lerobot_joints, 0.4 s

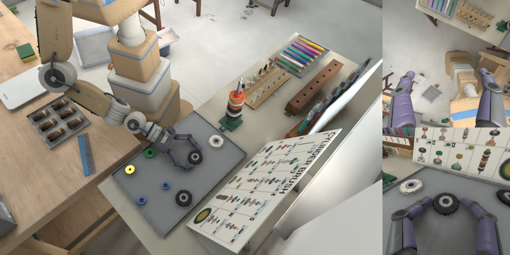R joints 0 40 -27 74 12 -2 136, 487 -445 15, 92 0 -40, 0 -100 0, 58, tips 0 -38 146, 0 37 146. L joints 148 -1 -146 66 -78 73 -138, 421 213 479, 0 0 -100, 0 -100 0, 126, tips 0 75 146, 0 -74 147. Torso joints 574. Base. Camera 622 -822 804, -20 51 -83, 93 37 1
{"right_j1.pos": -0.5, "right_j2.pos": 39.9, "right_j3.pos": -27.3, "right_j4.pos": 74.2, "right_j5.pos": 12.0, "right_j6.pos": -1.7, "right_j7.pos": 135.5, "right_grip.pos": 46, "right_thumb_x.pos": 0.0, "right_thumb_y.pos": -37.7, "right_thumb_z.pos": 145.8, "right_index_x.pos": 0.0, "right_index_y.pos": 36.8, "right_index_z.pos": 146.3, "left_j1.pos": 148.1, "left_j2.pos": -0.8, "left_j3.pos": -146.0, "left_j4.pos": 65.6, "left_j5.pos": -78.4, "left_j6.pos": 72.7, "left_j7.pos": -137.8, "left_grip.pos": 100, "left_thumb_x.pos": 0.0, "left_thumb_y.pos": 74.5, "left_thumb_z.pos": 146.0, "left_index_x.pos": 0.0, "left_index_y.pos": -74.1, "left_index_z.pos": 146.5, "t1.pos": 574.5, "forward.pos": 0.0, "left.pos": 0.0, "turn_left.pos": 0.0}

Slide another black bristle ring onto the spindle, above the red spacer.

{"right_j1.pos": -0.4, "right_j2.pos": 39.9, "right_j3.pos": -27.3, "right_j4.pos": 74.1, "right_j5.pos": 11.9, "right_j6.pos": -1.9, "right_j7.pos": 135.5, "right_grip.pos": 30, "right_thumb_x.pos": 0.0, "right_thumb_y.pos": -27.5, "right_thumb_z.pos": 145.1, "right_index_x.pos": 0.0, "right_index_y.pos": 22.5, "right_index_z.pos": 144.6, "left_j1.pos": 148.1, "left_j2.pos": -0.9, "left_j3.pos": -146.0, "left_j4.pos": 65.5, "left_j5.pos": -78.3, "left_j6.pos": 72.8, "left_j7.pos": -137.8, "left_grip.pos": 100, "left_thumb_x.pos": 0.0, "left_thumb_y.pos": 74.5, "left_thumb_z.pos": 146.0, "left_index_x.pos": 0.0, "left_index_y.pos": -74.1, "left_index_z.pos": 146.5, "t1.pos": 574.4, "forward.pos": 0.1, "left.pos": 0.0, "turn_left.pos": 0.0}
